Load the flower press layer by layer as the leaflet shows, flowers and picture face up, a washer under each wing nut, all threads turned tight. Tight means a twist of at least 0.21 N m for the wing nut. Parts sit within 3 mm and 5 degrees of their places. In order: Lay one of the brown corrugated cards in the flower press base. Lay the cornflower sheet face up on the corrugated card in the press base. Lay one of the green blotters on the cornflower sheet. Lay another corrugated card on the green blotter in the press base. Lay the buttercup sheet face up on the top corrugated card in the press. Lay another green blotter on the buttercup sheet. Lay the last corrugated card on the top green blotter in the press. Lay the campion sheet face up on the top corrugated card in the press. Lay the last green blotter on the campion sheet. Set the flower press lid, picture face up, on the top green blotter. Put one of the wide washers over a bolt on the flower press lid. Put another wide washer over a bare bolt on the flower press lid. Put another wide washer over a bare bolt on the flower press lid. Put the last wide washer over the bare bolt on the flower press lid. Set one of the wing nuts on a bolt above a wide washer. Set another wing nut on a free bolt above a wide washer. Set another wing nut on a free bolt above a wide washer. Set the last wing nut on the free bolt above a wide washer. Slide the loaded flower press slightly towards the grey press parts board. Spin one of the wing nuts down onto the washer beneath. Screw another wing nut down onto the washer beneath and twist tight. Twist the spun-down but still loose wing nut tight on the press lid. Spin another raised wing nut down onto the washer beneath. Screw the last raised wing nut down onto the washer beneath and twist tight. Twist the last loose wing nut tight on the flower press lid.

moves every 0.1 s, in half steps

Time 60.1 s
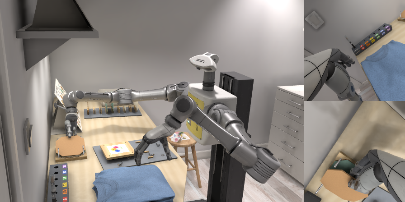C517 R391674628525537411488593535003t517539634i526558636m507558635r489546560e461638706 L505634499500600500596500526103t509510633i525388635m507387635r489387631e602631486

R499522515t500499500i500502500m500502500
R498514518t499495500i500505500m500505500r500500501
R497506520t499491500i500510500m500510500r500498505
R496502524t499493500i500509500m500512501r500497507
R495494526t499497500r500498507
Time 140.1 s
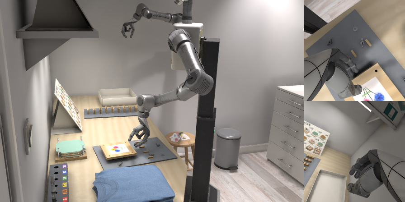C517 R456554848500600501400500506022t515532634i526570636m507570635r489543571e559523885 L480674618434570473435428474034t514474634i525424636m507424635r489456571e558581587

L494536500
L492532497
L491520497
L487508495
L486504493
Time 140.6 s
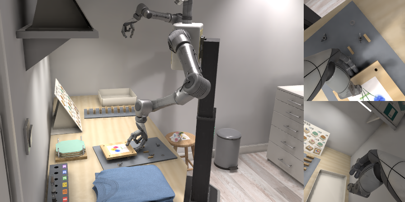C517 R456554848500600501400500506022t515532634i526570636m507570635r489543571e559523885 L476681618434570473435428474033t514474634i525424636m507425635r489456571e556586589

L486502493500498500500
hold
hold
L499500497m500498500
hold
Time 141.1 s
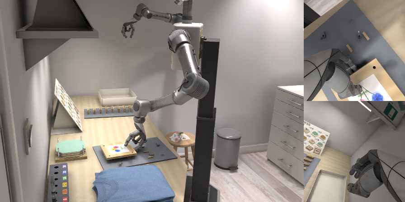C517 R456554848500600501400500506022t515532634i526570636m507570635r489543571e559524885 L475681617434570473435429473033t514475634i525424636m507425635r489456571e554586588

Lt500498500i500502500m500501501
Lt501495500i500505500m500504501
L501498498i500505500m500504500
Lt501496500i500506500m500506500
Lt501496500i501500500m500506500
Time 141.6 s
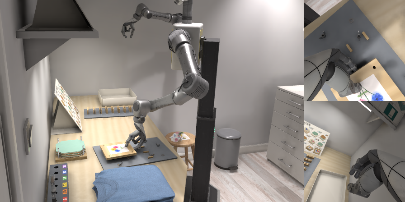C517 R456554848500600501400500506022t515532634i526570636m507570635r489543571e559524885 L475681617434570472435428474022t515469634i525430636m507431636r489456571e554586588

Li500499500m500505500
Lt501497500m500501499
Lt501497500
Lt501496500
Lt500494498i500505498m500506498
L504498501499500502500t502479492i499513496m499514494r500500498
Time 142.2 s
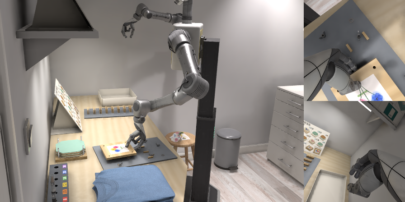C517 R456554848500600501400500506022t515532634i526570636m507570635r489543571e559523885 L475681617434570472436428474019t516465634i525428636m507431636r489456571e554586588

L506496500496500511500t504465483i498520493m499521490r500500497
L508496501492500523500t504463481i497519493m499521489r500500497e555524524
L510498501490500528500t504464482i497517494r500500497e566532534
L512496502488500528500t503466483m495520490r500500497e565530538
L510496501489500526500t503467483m494520490r500500497e564530542
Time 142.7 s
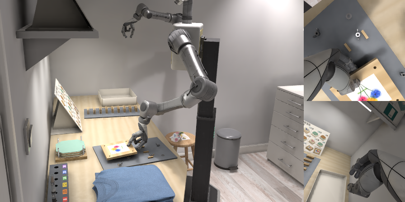C517 R456554848500600501400500506022t515532634i526570636m507570635r489543571e559523885 L475680617422553468451415480007t517459632i525435634m508435634r489456566e567592595

L508494501488500528500t503467483r500499497
L508494501490500528500t503468483r500499497
L508492503490500528500t503468483r500499497
L506490502488500528500t503467483
L506484502489502526500t503467483i498513495r500499498
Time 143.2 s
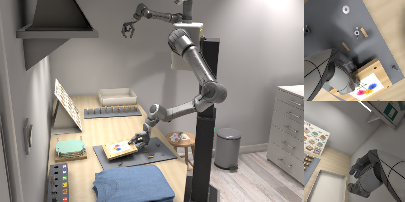C517 R456554848500600501400500506022t515532634i526570636m507570635r489543571e559523885 L476677617412529463473404489006t517460632i525437633m510438634r489455562e583600608

L504452501494502517500t503466482i498512495m496517491
L498420499497500508500t503466482m496516492r500499499
L475416498498500506500t503465482i499511496e491474471
L452430498498502506500t503465482e470492472
L430444501497502508500t503465482
